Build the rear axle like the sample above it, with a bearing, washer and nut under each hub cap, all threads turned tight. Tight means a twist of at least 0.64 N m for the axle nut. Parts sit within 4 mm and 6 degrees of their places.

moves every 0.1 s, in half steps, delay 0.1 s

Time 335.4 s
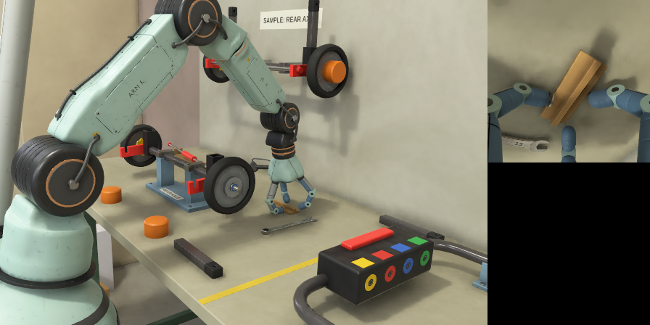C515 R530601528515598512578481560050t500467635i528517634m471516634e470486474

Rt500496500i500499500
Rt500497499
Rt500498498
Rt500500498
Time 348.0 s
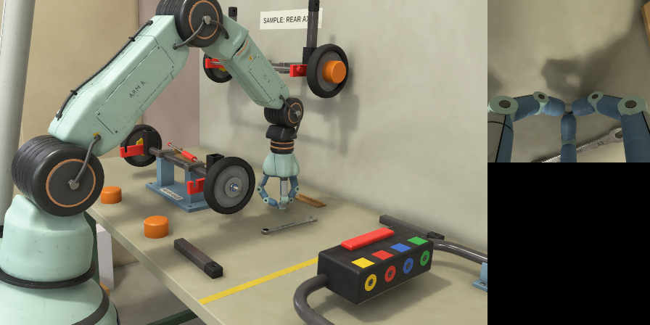C515 R523599523499600502592502461010t500486632i511506632m489506632e471486473

R515460457534484522500
R512460451541484526500
R505462447544484526500
R493468442545482525500i495498497
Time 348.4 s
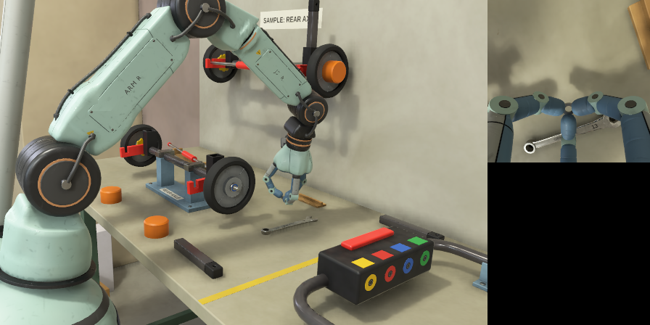C515 R525590515482595525593525473010t500486632i511506632m489506632e474482463

R482476440546482523500
R475482442546484523500
R469482442548486522500
R465484446549486520500
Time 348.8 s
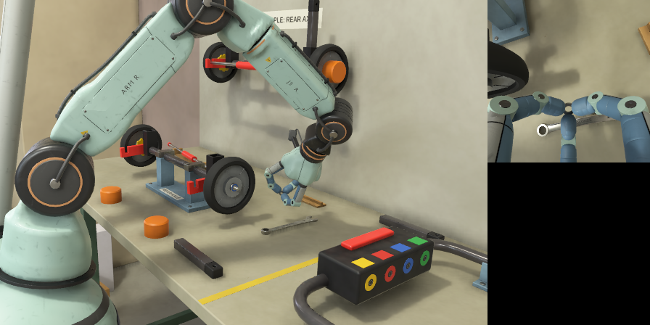C515 R521583503462576552589546497010t500487632i511506632m489506632e479482453

R460486452550488519500
R453486465550490519500
R445488477549490518500
R440490486549492518500
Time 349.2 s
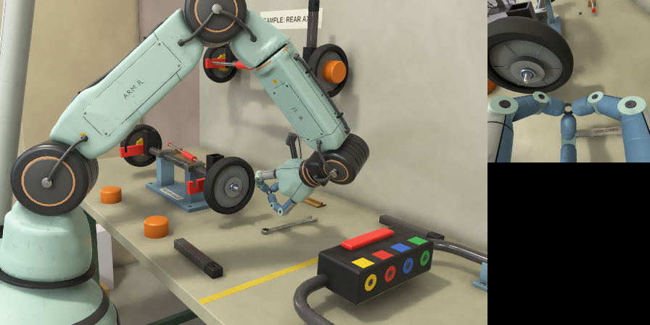C515 R510578493447542574580554527010t500487632i511506632m489506632e487488445

R439492493547494516500
R453502501533496511500
R468512506520498508500
R485510505510498504500
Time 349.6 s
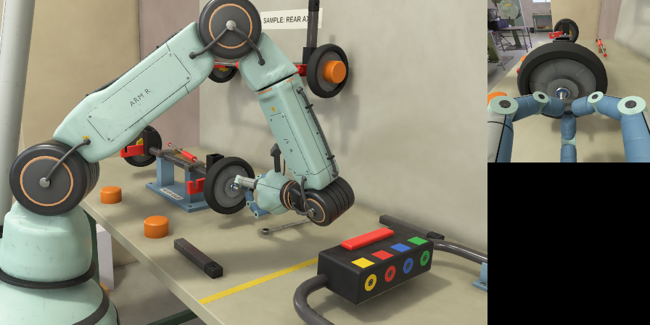C515 R500576492442515580574551544010t500487632i511506632m489506632e491492444

hold
hold
R497502503504500504500
R495504506510500507500
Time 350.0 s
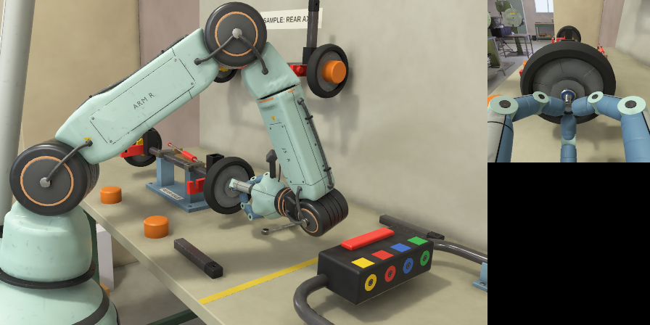C515 R498577492441510580573550547010t500487632i511506632m489506632e493495444

R495504506512500508500
R493500507509500508500
R492500509506500505500
R493500510
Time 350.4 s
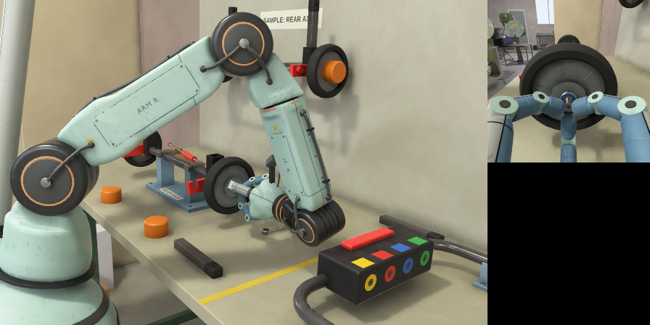C515 R496578494441501581570550551010t500487632i511506632m489506632e496499445

hold
R499500501
hold
hold
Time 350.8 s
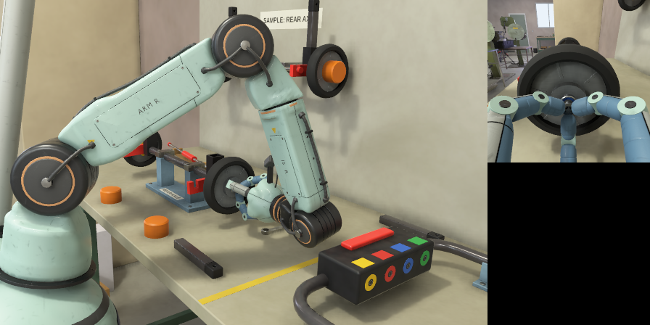C515 R495578495441500581570550551010t500487632i511506632m489506632e496499446

R495500506
R492500512
R492500512
R495500509t500502499i495497496
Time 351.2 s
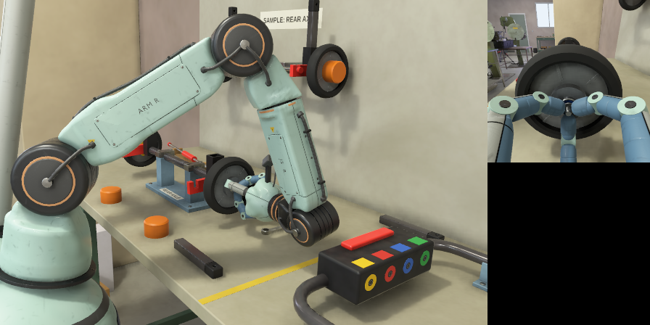C515 R494578497441500581570550551010t500487632i511506632m489506632e496499447

hold
hold
hold
Ri497498497m503499498
Rt500501500i499499499m501500500
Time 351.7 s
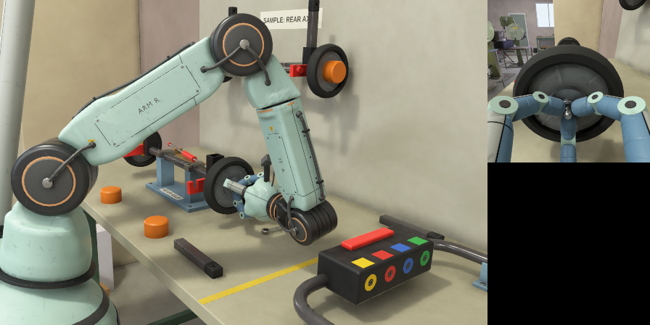C515 R494578497441500581570550551010t500486632i511506632m489506632e495499447

Rt500499500i501501500m499501500
Rt500496500i503502500m497502500
R500500500
R501500499i503502500
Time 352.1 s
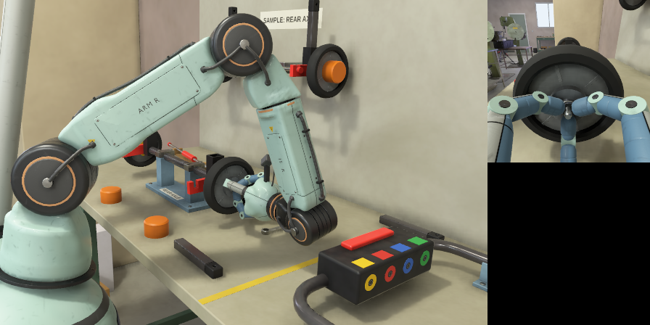C515 R494578497441500581570550551012t500485632i511507632m488507632e495499447

R503500494m498501500
R504500493
R504500496
Ri501500501m500501501
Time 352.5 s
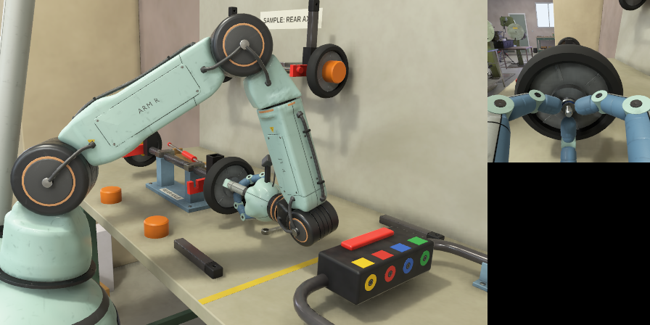C515 R494578496441500581570550551018t500483632i514509632m485508632e495499447

hold
Rt500505501i497498501m504498501
Rt500502500i498499499m502499499
Rt500504500i496498500m503498500
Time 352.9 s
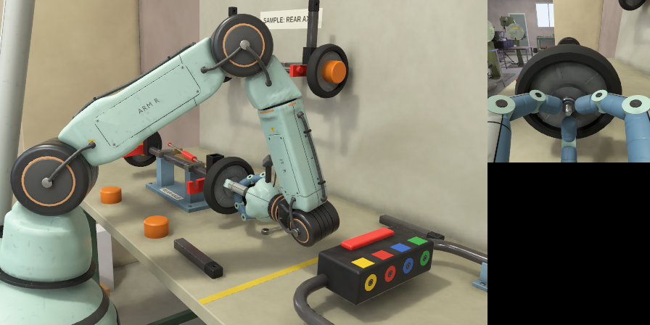C515 R495578496441500581570550551016t500485633i514508633m487508633e496499447

Rt500501499i497498498m503498498
Rt500502500i498499500m501499500
Rt500501499i498499498m502498498
Rt500499501i501500501m499500501
Rt500500501i500500501m500500501
Rt500500501
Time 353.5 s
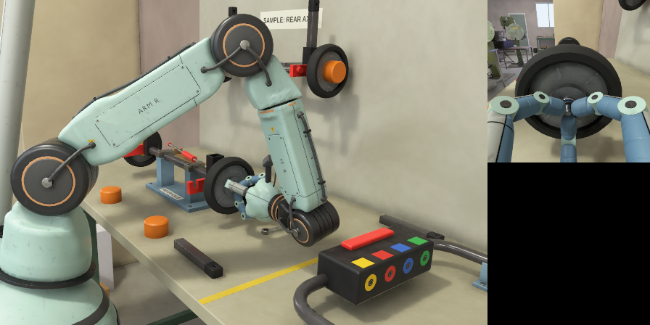C515 R495578496441500581570550551010t500487633i511506633m489506633e496499447

Rt500501500
hold
R497502503
R495502506
R495500506
hold
R499498501
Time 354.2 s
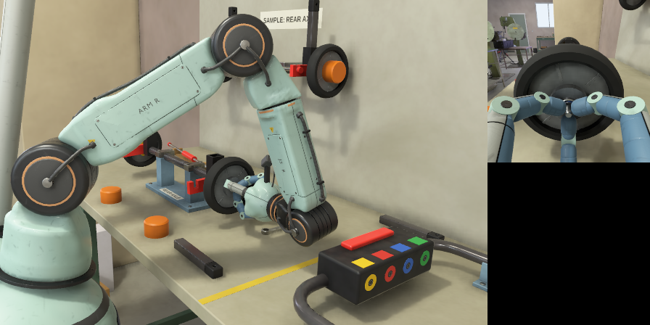C515 R494578497441500581570550551009t500488632i510506632m489506633e495499447

Ri501501501
R499498501
R499498501t500499501i502501501
R499498501
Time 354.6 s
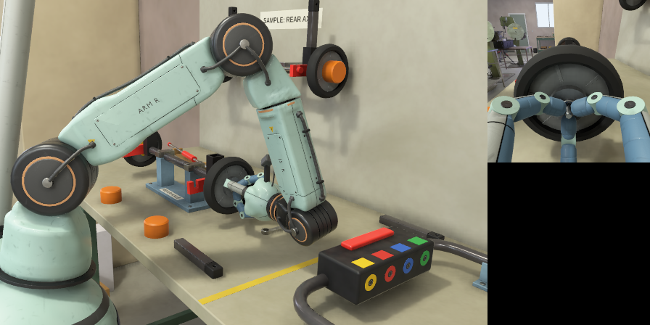C515 R494578497441500581570550551009t500488632i510506632m489506633e495499447

R499498501
R499498501
hold
R501500499i500499500m502499499
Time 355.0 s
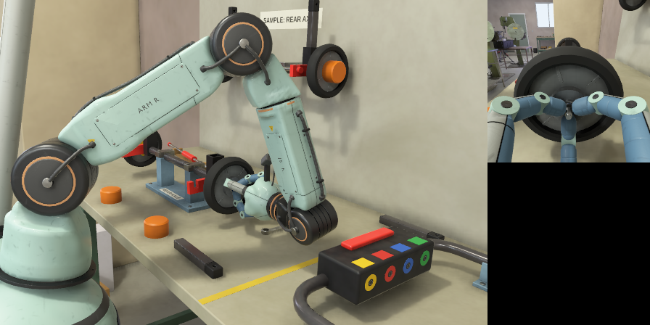C515 R494577497441500581570550551011t500488632i512507633m488507633e495498447

R507502493t500492502i505503500m496502499
R515502481497500497500t500491501i506503500m494504499
R519500474494500495500t500494500
R516498477488500492500t500498499m497502500
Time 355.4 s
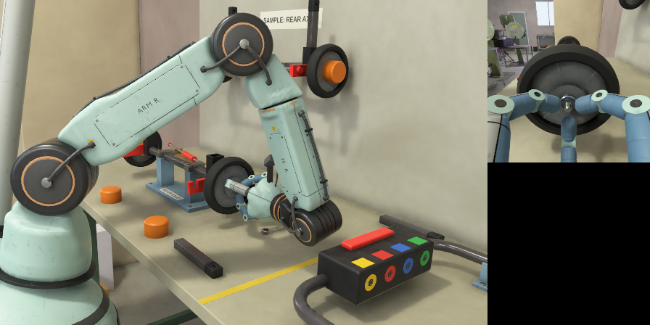C515 R497578493441503581571550550023t500480634i516509633m483510632e495498445

R509498487487500491500i501501500
R505498494
R501500499497500497500
hold
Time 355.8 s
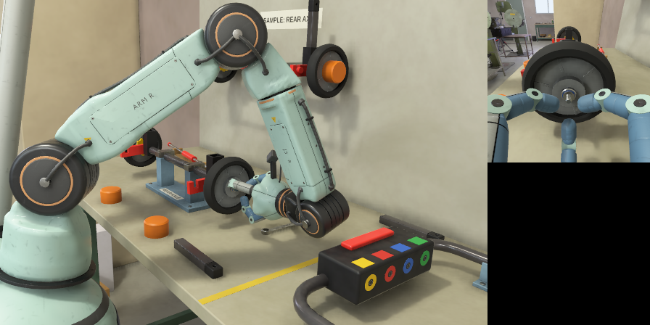C515 R498577491441510580573550547025t500480633i517510633m483510632e493495444

hold
R506474497501498487500t500499500i501500500m499500500
R513448495503496473500
R517426494505494462500
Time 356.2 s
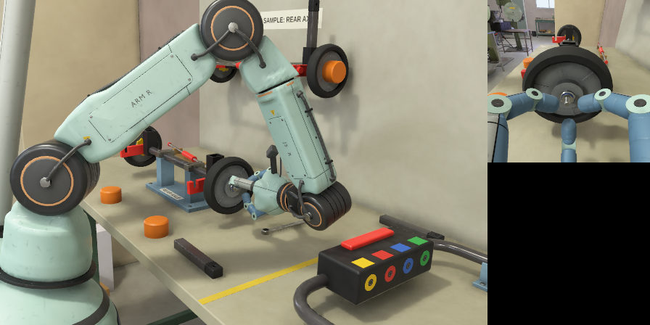C515 R499574491441514580576544548025t500479633i518510633m482510632e491493444

R521412495506490454500
R515416508506488452500
R505430524505486450500
R492450544505484450500
